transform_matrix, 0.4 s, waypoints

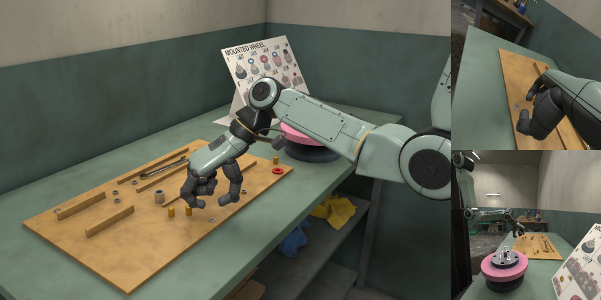R 497 171 37, 1 2 -100, 37 93 2, 13, tips 22 34 129, 23 79 131, 8 52 89, -13 49 79. Base. Camera -116 556 493, 75 -52 -41, -57 -83 0
matrix: -0.928 0.372 0.007 0.497 0.372 0.928 0.018 0.171 0.000 0.019 -1.000 0.037; gripper: 0.013; thumb: 0.022 0.034 0.129; index: 0.023 0.079 0.131; middle: 0.008 0.052 0.089; ring: -0.013 0.049 0.079
base: 0.000 0.000 0.000

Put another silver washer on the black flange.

matrix: -0.933 0.361 0.005 0.490 0.361 0.932 0.030 0.177 0.006 0.029 -1.000 0.006; thumb: 0.022 0.033 0.129; ring: -0.013 0.048 0.079
